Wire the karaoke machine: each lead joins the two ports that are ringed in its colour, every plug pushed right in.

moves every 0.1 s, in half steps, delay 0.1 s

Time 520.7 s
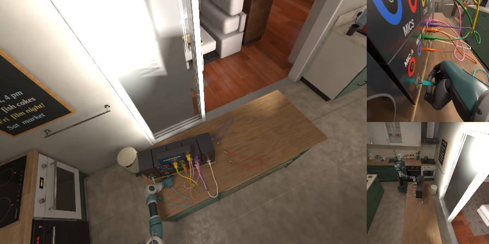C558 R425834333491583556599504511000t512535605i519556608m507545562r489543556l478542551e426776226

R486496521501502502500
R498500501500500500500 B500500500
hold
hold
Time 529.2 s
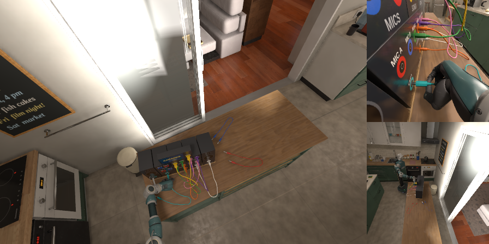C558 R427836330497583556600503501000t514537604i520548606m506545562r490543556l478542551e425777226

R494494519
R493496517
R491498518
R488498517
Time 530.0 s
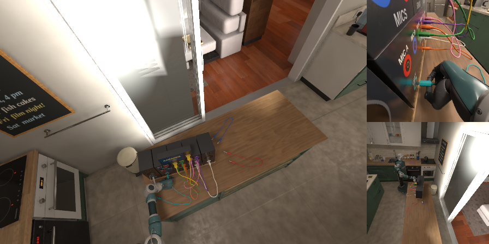C558 R426837332497583556600503501000t513538604i520547606m506546561r490543556l478542551e424777227

hold
R495494498i501494495m500499502
R495490498t504502499i500500498m500498504r500499502l500499501
Rt504495501i499511500m500497508r500498507l501498505
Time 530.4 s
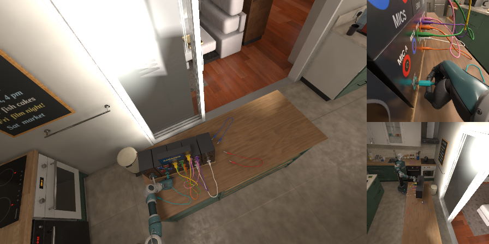C558 R426837332497583556600503502000t514538605i520547607m506546562r490543556l478542551e424777227

Rt504491502i498517501m500499507r500498508
Rt503491502i497516501m500499506r500499506l500499503
Rt502494501i498508501m500501509r500500504l500500502
Rt501498499m500501510
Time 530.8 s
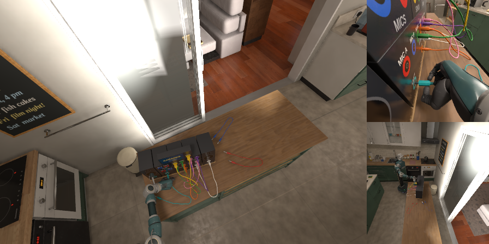C558 R426836331497583556600503501010t517529608i518564608m506543568r490540564l478540556e425777227

Rt500500499m500501510l500500502
R499496498t500501499l500500502
R502496495m500502507
R503494492
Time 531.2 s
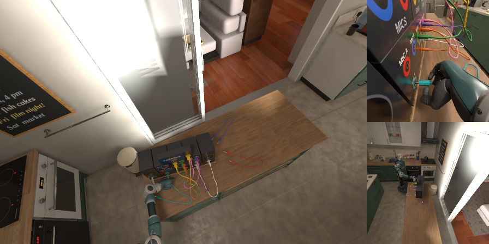C558 R425835331497583556600503502010t518528607i517565608m506543575r490541566l478540558e425776227

R504492489l501499501
R504492487
R504492487
hold
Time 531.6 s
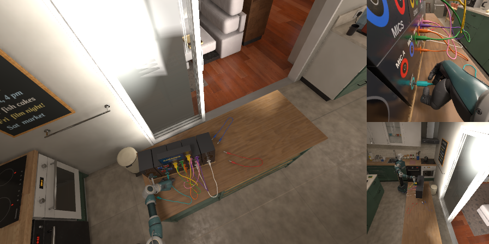C558 R426834329497583556600503501011t518529607i517565608m506544579r490540566l479539559e427776225

R497494495m500500497
R496496497m500499495
Rm500498497
Rt500503500i501497500m500499498
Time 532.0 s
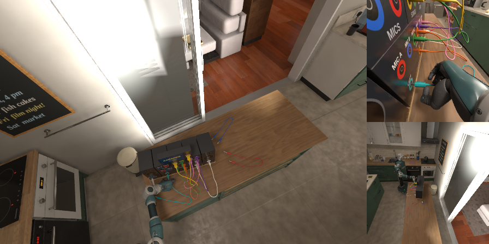C558 R426833329497583556600503501011t518529607i517565608m506544576r490540566l479539559e428775224

R494502496t500505500i501495500
R491504496i501495500
R492504497t499498500i500495500
Ri500495500
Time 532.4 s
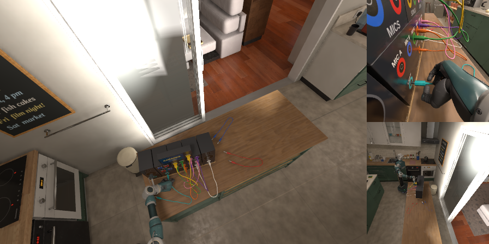C558 R426834328497583556600503501004t518533607i518560608m506543575r490540566l479539559e428775224

Rt500497500i501495500
Ri501495500
R496498497i500494499
Rt500503499i500498498m500500499r500500499
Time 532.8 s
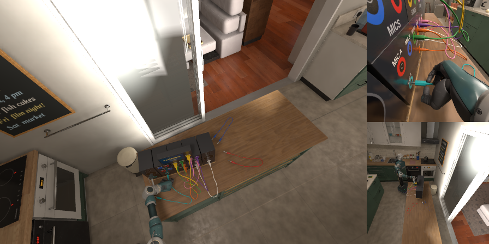C558 R426834328497583556600503501004t518530607i519554609m506543574r490540566l479539559e428775224

Rt500507497i501495496m500500497r500500497l500501498
Rt501510496i502492495m500500497l500500497
Rt501510496i502491495m500500497r500500497l501500497
Rm500500497r500500497l501500498
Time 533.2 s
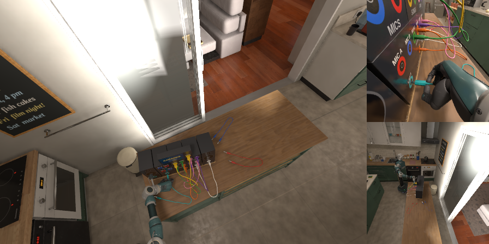C558 R425834328497583556600503502000t518533607i520554608m506543572r490540564l479539557e428775224

R497498504t501510495i500490495m500500497r500500497l501501498
R496498506m500500497r500500497l500500498
R495498507m500500497r500500497l500500498
R495498507
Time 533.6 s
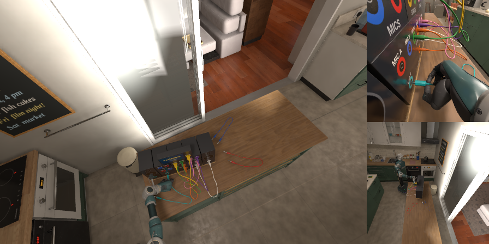C558 R426834328497583556600503501000t516534607i519553607m507544568r491540560l479540554e428776224

R494498510t503510494i502490495m500500497r499501497l500501498
R495498512
hold
Rm500501498r500501499l500501499
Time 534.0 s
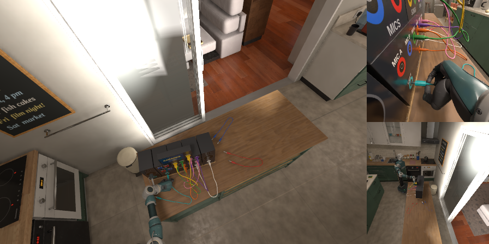C558 R426834329497583555600503501000t515534607i519553607m507544565r490541557l479541552e427776225

hold
hold
R490498512t503511494r500501499
R489498514
hold
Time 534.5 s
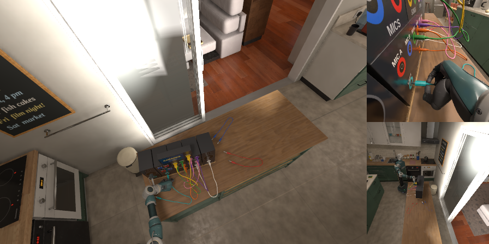C558 R426834329497583555600503501000t515534607i519553607m507545563r490542556l478541551e427776225

R488496517
hold
hold
hold
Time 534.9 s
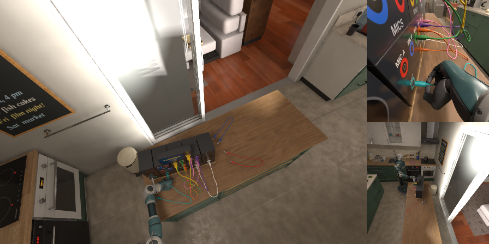C558 R426835330497583556600503501000t515535607i520551606m507545563r490542556l478541551e426776226

hold
R488496508
R489496510
R488496513
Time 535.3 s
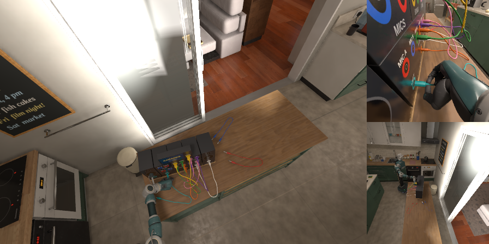C558 R426834331497583556600503501000t515535607i520551606m507545563r490542556l478541551e425776226

R488496513
R490496512
hold
hold
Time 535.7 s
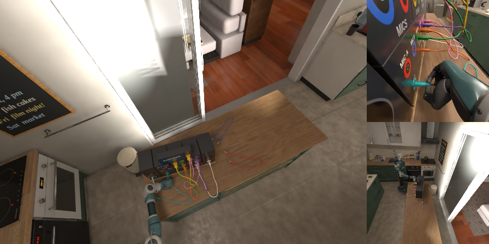C558 R426835331497583556600503501000t515535607i520551606m507545563r490542556l478541551e425776227

R491496504t504510494r500501500
R492496502t504506496i501497499m500500502r500500502l500500501
Rt503498499i499508501m500499507r500498506l501498503
Rt502492501i497516502r500498505l501498507
R493490499t503490502i498517503m500499508r500499507
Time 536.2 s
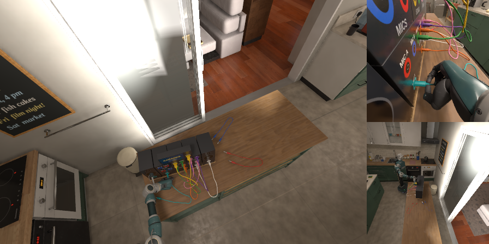C558 R425835331497583556600503501000t515535606i520552605m507544566r490542558l478541553e425776227

R498484492i498510501m500500506
R506474477t500498499r500499503l500500502
R511466463r500500502
R512462449i500499500
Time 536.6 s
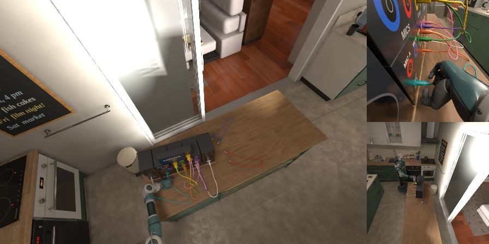C558 R425832331497583556600503502015t518526608i517568608m507543574r490540565l479539559e427775226

R512464445
R510472453
R506482468
R501492484
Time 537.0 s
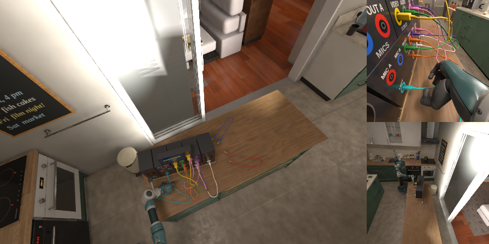C558 R428825320497583556600503501014t517526606i517567608m507543574r490540566l479539559e436771217

hold
hold
hold
hold
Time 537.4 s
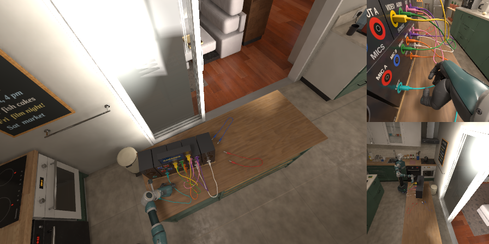C558 R429824318497583556600503502014t517526606i517567608m507543574r490541566l479539559e437770216

hold
R496486493500496500500
R494474487500490500500
R492456479502482499500
R489444474502474499500
R486438471502466499500
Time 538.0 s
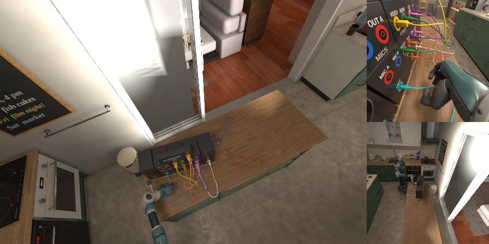C558 R428820316493583555600503508014t517526606i517567608m507543574r490541566l479539559e440768212

R484442472500462500500
R484458472499460498500
R485472474499460498500
R486490476502460499500
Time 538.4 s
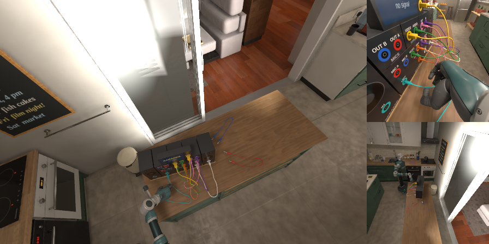C558 R425809311480583552594502533014t517526606i517567608m507543574r490541566l479539559e447763202

R486502476502460499500
R485512474500460500500
R485514474500460500500
R485520474500458500500
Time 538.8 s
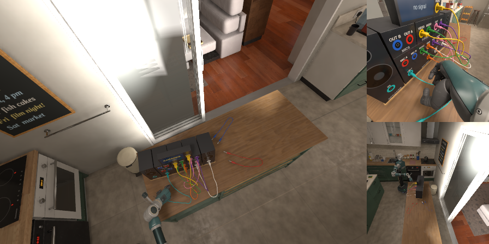C558 R422808305467583545581501558014t517526606i517567608m507543574r490541566l479539559e451763193

R486526476500458500500
R486538476500460500500
R484552477502460499500
R484570477502460499500e503508492
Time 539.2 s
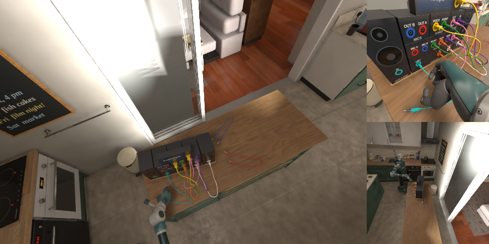C558 R418814300455583534561501579014t517526606i517567608m507543574r490541566l479539559e454765186

R484582477500462500500e500512500
R486582480500466500500
R486580480501470497500
R490558485501478497500
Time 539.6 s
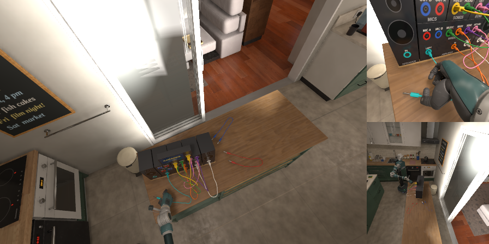C558 R415830295448582521538501592014t517526606i517567608m507543574r490541566l479539559e454768186

R492538488500486500500
R493516495500492500500
hold
hold
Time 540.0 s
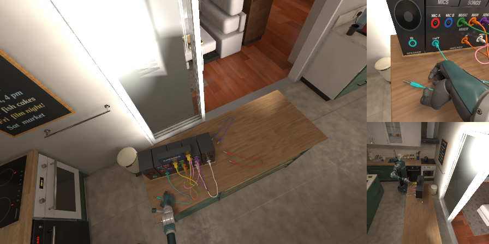C558 R414839293446583515527500596014t517526606i517567608m507543574r490541566l479539559e453771187

R497498499
hold
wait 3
R495498498
R492500497
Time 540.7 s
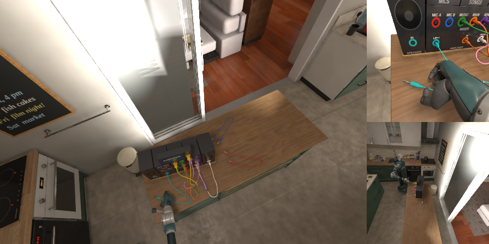C558 R414839293446583515527500596014t517526606i517567608m507543574r490541566l479539559e453771187

hold
hold
hold
R486504503
R473510505500498500500
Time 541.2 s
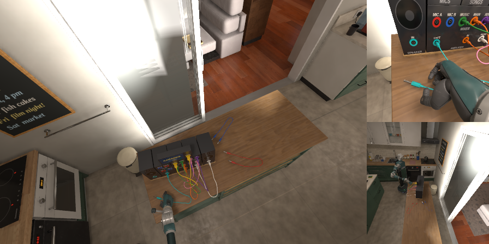C558 R414839293446583515527500596014t517526606i517567608m507543574r490541566l479539559e453771187

R462520508500496500500
R460528509501494497500
R469526505
R482518500
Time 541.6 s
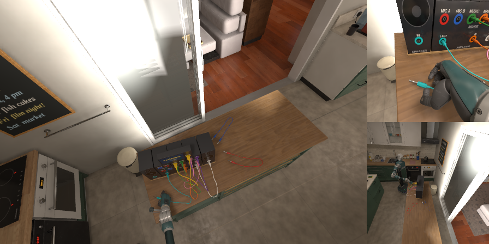C558 R408843295446583514524500597014t517526606i517567608m507543574r490541566l479539559e451773191

R495508498
hold
R497498499
hold
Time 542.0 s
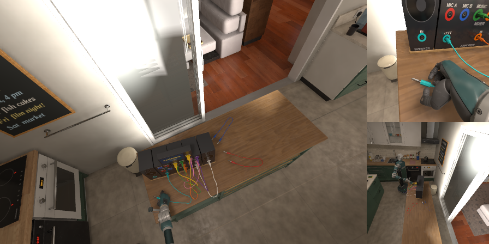C558 R406846296446583513524500597014t517526606i517567608m507543574r490541566l479539559e451774193

hold
hold
R496500497
R496502497
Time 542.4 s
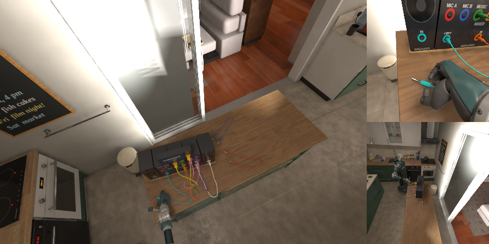C558 R406846296446583513524500597014t517526606i517567608m507543574r490540566l479539559e451774193

R496504497
R496506497
R496506497
R496506497
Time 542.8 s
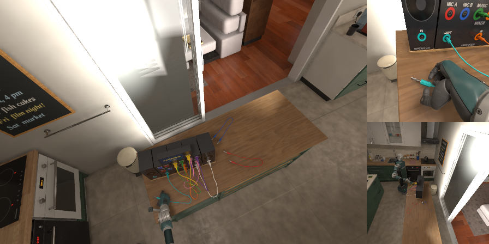C558 R406847296446583514524500597014t517526606i517567608m507543574r490540566l479539559e451775193

R496506497
R496498497
R495498498
hold
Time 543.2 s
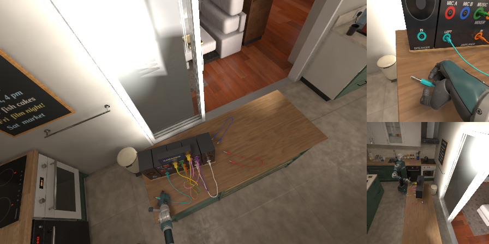C558 R406847296446583514524500597014t517526606i517567608m507543574r490541566l479539559e450775193

Rr499499499
hold
hold
hold
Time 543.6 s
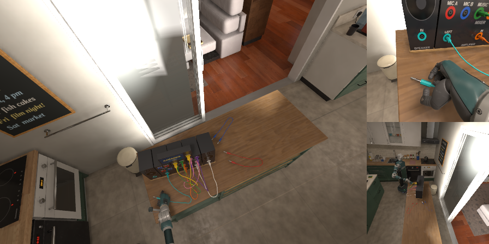C558 R406847296446583513524500597014t517527606i517567608m507543574r490540566l479539559e450775193

Rr501501500
Rt501504500i501496500
Ri501495500
Rt500504500i500495500
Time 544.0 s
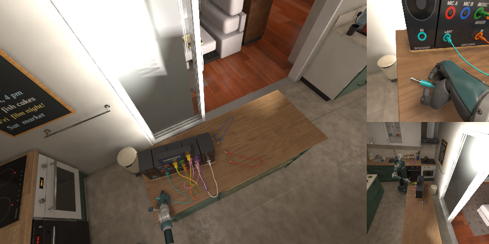C558 R406847296446583513524500597013t517527606i517566608m507543574r490540566l479539559e450775193

Ri500495500
Rt500502500i501495500
Rt500502500i501495500
Rt500503500i500495500
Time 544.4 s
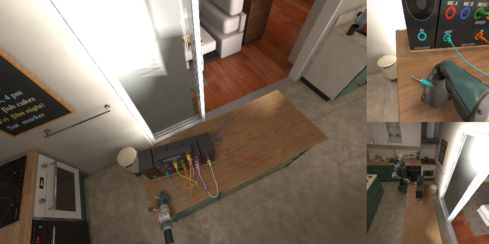C558 R406847296446583513524500597005t517532606i518560608m507543574r490541566l479539559e450775193

R496500500t500501499i500498499
R496504500t501505498i501494497m500500498r500500499l500500499
R496506497t501509496i502491495m500500497r500500497l500500497
R496508497t501510496i502490495m500500497l501500497
